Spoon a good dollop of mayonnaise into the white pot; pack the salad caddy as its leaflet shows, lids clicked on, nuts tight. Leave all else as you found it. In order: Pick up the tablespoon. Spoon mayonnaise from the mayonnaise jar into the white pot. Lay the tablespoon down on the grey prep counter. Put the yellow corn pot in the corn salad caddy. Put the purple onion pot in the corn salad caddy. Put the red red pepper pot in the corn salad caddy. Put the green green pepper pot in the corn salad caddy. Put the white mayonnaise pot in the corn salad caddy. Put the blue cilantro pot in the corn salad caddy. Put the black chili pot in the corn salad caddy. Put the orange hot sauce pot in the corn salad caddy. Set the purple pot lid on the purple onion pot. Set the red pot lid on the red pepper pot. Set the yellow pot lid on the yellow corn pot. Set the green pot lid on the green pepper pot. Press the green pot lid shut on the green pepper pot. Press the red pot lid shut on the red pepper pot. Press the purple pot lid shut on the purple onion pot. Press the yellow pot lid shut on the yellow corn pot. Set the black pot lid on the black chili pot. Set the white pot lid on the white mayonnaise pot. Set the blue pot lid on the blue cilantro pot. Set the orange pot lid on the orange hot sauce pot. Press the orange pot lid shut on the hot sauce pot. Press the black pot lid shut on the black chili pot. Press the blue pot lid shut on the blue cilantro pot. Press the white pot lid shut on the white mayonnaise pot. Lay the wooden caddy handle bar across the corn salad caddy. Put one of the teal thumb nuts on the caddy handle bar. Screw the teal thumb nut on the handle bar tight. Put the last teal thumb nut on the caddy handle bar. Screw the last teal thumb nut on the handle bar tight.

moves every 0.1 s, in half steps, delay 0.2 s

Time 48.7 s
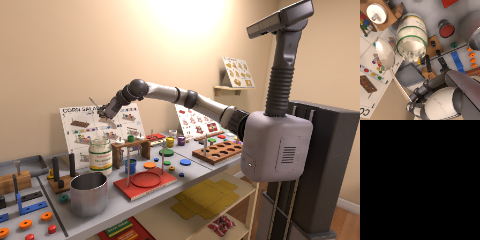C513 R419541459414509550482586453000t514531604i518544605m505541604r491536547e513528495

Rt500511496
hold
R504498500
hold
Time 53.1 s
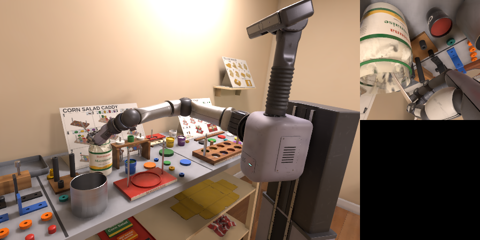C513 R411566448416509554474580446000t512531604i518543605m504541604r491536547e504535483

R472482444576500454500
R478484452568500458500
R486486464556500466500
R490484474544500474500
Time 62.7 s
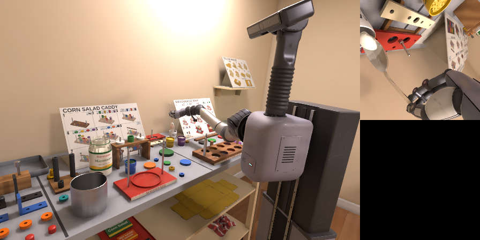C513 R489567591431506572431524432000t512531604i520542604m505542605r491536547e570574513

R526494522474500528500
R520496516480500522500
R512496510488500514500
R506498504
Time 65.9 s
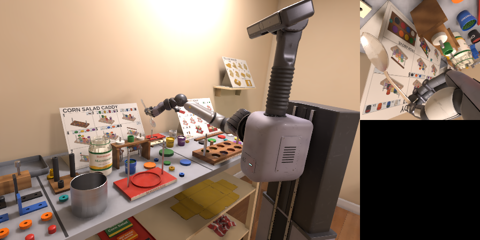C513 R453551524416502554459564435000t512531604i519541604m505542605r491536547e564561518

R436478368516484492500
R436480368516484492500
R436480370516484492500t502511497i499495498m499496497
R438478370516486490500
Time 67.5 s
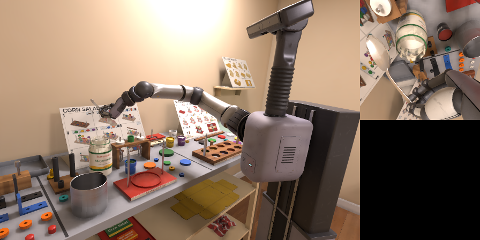C513 R420541459405505532487585448000t513531604i520542605m504542604r491536547e521524501

hold
R504498498t500510496i498493497m501497499
hold
hold
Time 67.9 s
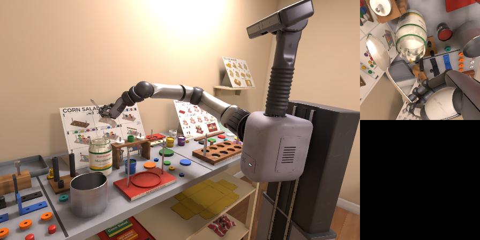C513 R420541459405505532487585448000t513531604i520542605m505542604r491536547e521524501

hold
R496494484492500504500
R490490470484500508500
R482484450474498512500
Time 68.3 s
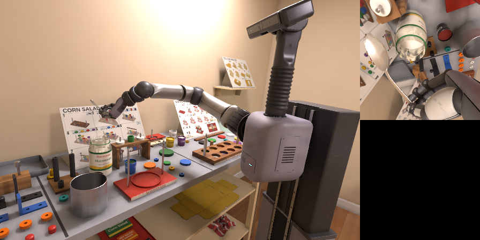C513 R420541459405505532487585448000t513531604i520542604m506542604r491536547e521524501

R478482438468498514500
R476484436462498516500
R478490440460498516500
R486508466460498514500
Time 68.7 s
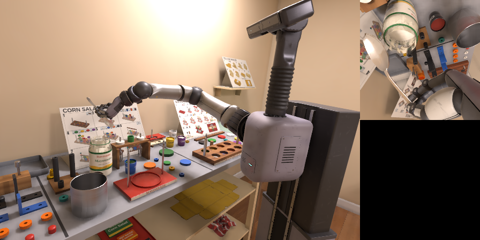C513 R417539452405503531482575437000t513531604i520542604m506542604r491536547e518524498

R498528490460498514500
R506544512462500512500
R510554522462500512500
R510566522466500510500
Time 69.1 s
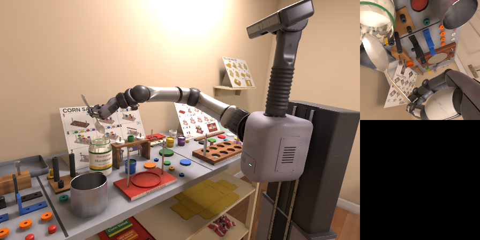C513 R414541447404502530477558422000t513531604i520542604m506542604r491536547e518528499

R508576518468500510500
R506588514474498508500
R506590510482498506500t502511497m499496498
R504574504498498500500
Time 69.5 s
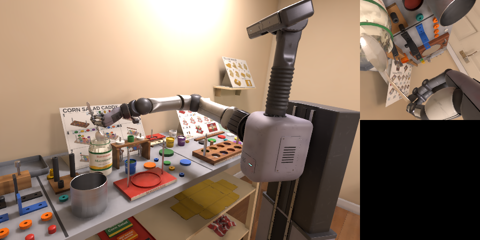C513 R415552450404502529474540412000t512531604i520542604m506542605r491536547e521537504

R502552498512500496500
R500530492524500494500
R500518490532500492500
R500512486544500488500
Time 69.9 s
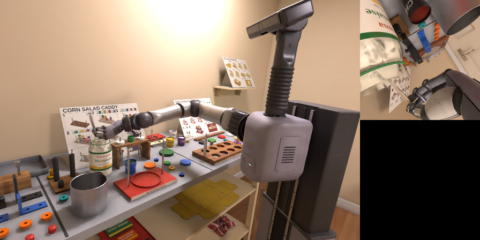C513 R416564451404503529475541412000t513531604i520542604m505542605r491536547e520540504

R498510482554500484500
R496506472564500482500
R492500464568500480500
R488492452574500478500
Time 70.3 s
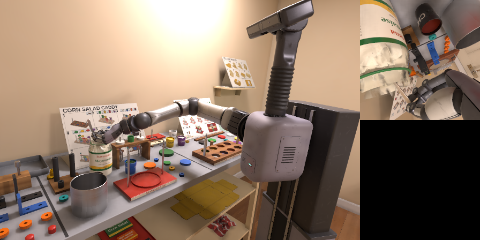C513 R415566449404502529479564426000t514531605i520542605m505541604r491536547e516535499

R486486442576502478500
R484482436582502476500e442450388
R486482436586500476500
R490484448578500478500
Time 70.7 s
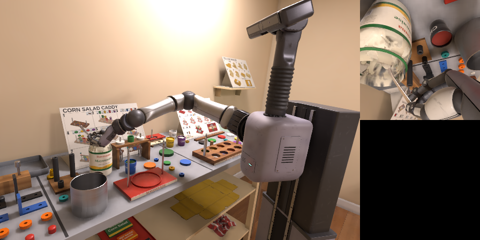C513 R412565441405501530488591459000t514531605i520542605m505541604r491536547e507526485

R494486462564500482500
R496484474550500486500t499511496m500498499
R498480480540500488500
R500482484526500492500
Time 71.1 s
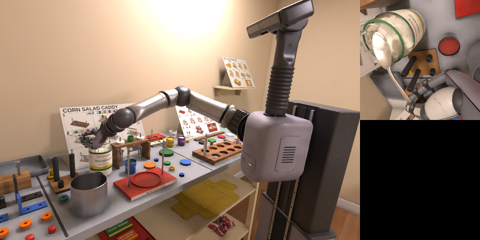C513 R411563434405500531498600494000t514531605i520542605m505541604r491536547e501522470

hold
R502494496
R502496500502500500500
hold
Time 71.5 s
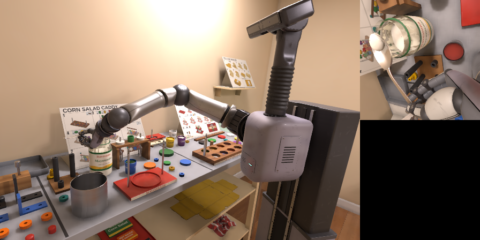C513 R410561432405500531503600508000t513531604i520542605m505541604r491536547e500521465

R502498498
hold
hold
hold
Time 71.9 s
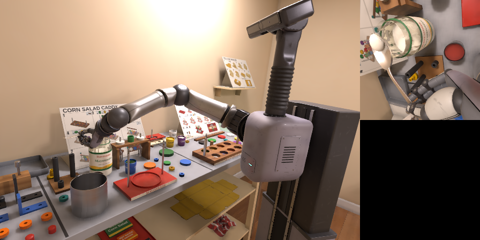C513 R410561432405500531503600509000t513531604i520542605m505541604r491536547e500521465

hold
R504472498
R506446502
R514420522500504500500
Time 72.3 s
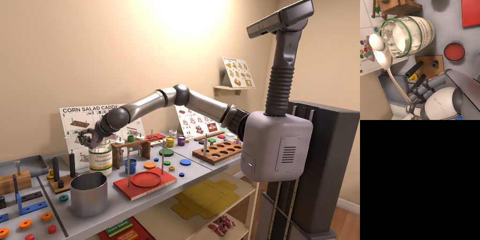C513 R410561432405500531503600509000t513531604i520542605m505541604r491536547e500520465

R526416550500506500500
R538440582500510502500
R548476606500512502500
R554506620500514502500
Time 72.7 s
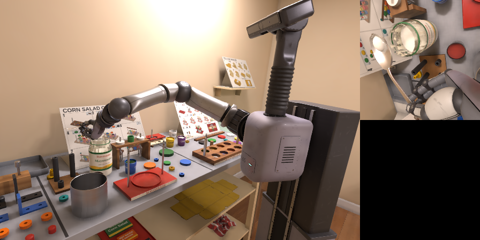C513 R413549438406500533503600508000t513531604i520542605m505541604r491536547e504515471

R558522626500514500500
R558526626500514500500
R560526626500514500500
R558528626500514500500
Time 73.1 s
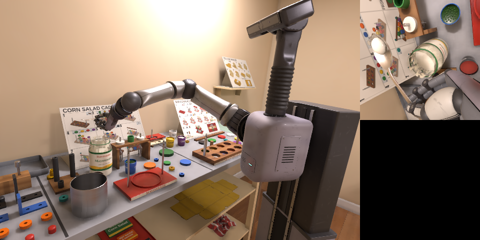C513 R420550456408499539503600508000t513531604i520542605m505541604r491536547e512516487

R558528626500516502500
R558528626500516502500
R558528626500514502500
R558528626500514500500
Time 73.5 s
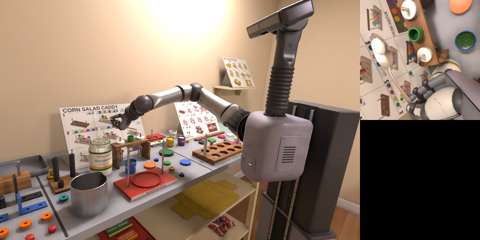C513 R431556480412499547503600507000t513531604i520542605m505541604r491536547e523523502

R558530626500514500500
R558528626500514500500
R558530626500514500500
R556528626500516502500
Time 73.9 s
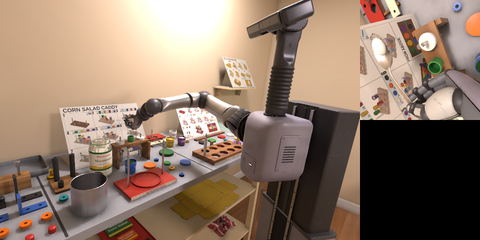C513 R440560501416499553503600507000t513531604i520542605m505541604r491536547e536535513

R556530626500516502500
R556528626500516502500
R558528626500514500500
R558528628500514500500
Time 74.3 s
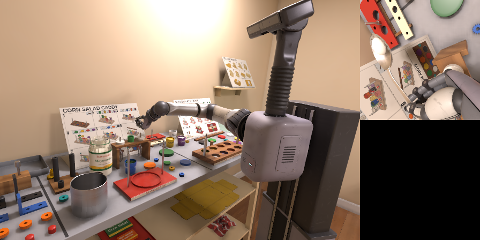C513 R448565519420499559503600506000t513531604i520542605m505541604r491536547e549552518

R558530628500514500500
R556530628500516502500
R556530628500516502500
R556528628500516502500
